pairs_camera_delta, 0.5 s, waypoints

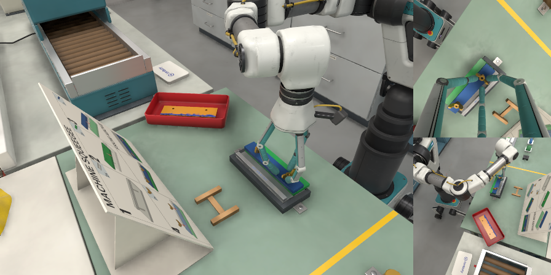R 178 78 681, 8 75 66, -74 48 -47, 24, tips 0 -18 199, 16 9 199, -16 9 199. Camera 1427, -7 -75 -66

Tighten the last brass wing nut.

position x=+1 y=+1 z=+2 rotation rx=+0.8 ry=+6.5 rz=+6.2 grip=+1 thumb thumb_x=+0 thumb_y=+1 thumb_z=+0 index index_x=+0 index_y=+0 index_z=+0 middle middle_x=+0 middle_y=+0 middle_z=+0
